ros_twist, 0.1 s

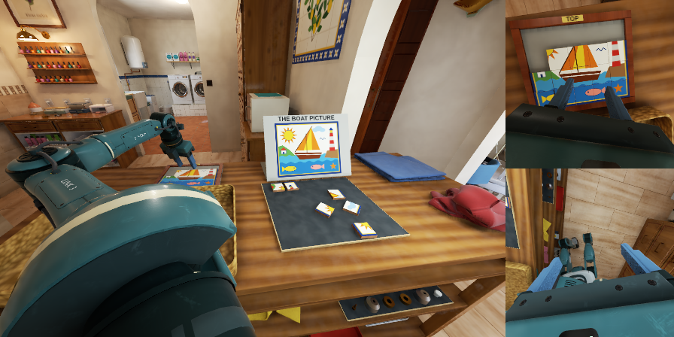R 357 -215 398, 0 0 -100, 0 -100 0, 110. L 186 753 102, 25 22 -94, 66 -75 0, 58. Base. Head 57 30. Camera 78 76 444, 47 73 -50, 84 -55 0

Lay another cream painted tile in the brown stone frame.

right_twist: {linear: {x: 0.000, y: 0.000, z: 0.000}, angular: {x: 0.00, y: 0.00, z: 0.00}}
right_gripper: {position: 0.110}
left_twist: {linear: {x: 0.205, y: -0.168, z: 0.002}, angular: {x: 0.02, y: 0.04, z: -0.80}}
left_gripper: {position: 0.058}
cmd_vel: {linear: {x: 0.000, y: 0.000}, angular: {z: 0.00}}
head: {pan: 0.00, tilt: 0.00}
